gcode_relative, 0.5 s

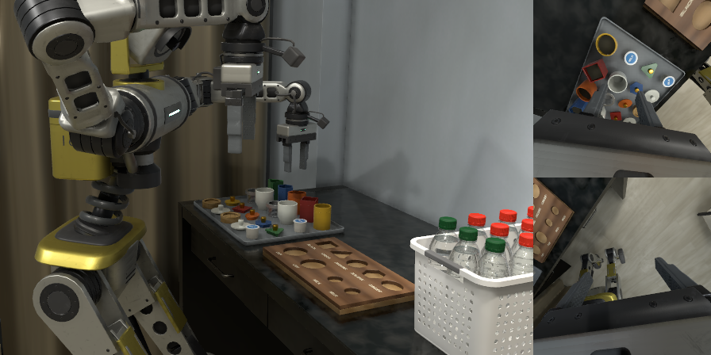R 304 -265 392, 0 0 -100, 0 -100 0, 110. L 320 483 181, 0 0 -100, -64 -77 0, 49. Base. Camera 485 -1259 576, -14 96 -24, 99 14 2

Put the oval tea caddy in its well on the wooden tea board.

T2 G91 G1 X-3.1 Y64.9 Z-29.0 A-0.2 B-0.1 C19.6 S49.4
